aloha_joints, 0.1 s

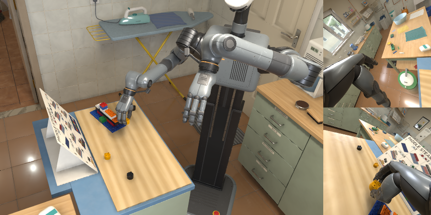R joints -47 21 19 135 36 -56 -1, 292 -446 120, 1 3 -100, 99 -16 0, 23, tips 17 26 123, 25 66 125, 6 64 125, -14 42 56. L joints 104 40 -62 75 -107 91 -124, 592 -44 538, 0 0 -100, -100 0 0, 96, tips 17 13 122, 29 -106 123, 6 -107 125, -18 -107 121. Torso joints 830. Camera 1415 114 1191, -75 -25 -62, -35 93 5
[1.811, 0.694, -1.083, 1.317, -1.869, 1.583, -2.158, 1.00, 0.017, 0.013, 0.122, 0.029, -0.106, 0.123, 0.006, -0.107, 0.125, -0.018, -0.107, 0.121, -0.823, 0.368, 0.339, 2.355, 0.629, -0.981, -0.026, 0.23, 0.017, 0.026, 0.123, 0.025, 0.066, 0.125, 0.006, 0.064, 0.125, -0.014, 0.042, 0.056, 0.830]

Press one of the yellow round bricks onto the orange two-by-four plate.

[1.812, 0.694, -1.082, 1.317, -1.869, 1.584, -2.158, 1.00, 0.017, 0.013, 0.122, 0.029, -0.106, 0.123, 0.006, -0.107, 0.125, -0.018, -0.107, 0.121, -0.848, 0.371, 0.443, 2.299, 0.710, -0.953, -0.043, 0.08, 0.021, 0.057, 0.111, 0.024, 0.050, 0.120, 0.006, 0.048, 0.118, -0.013, 0.042, 0.057, 0.829]
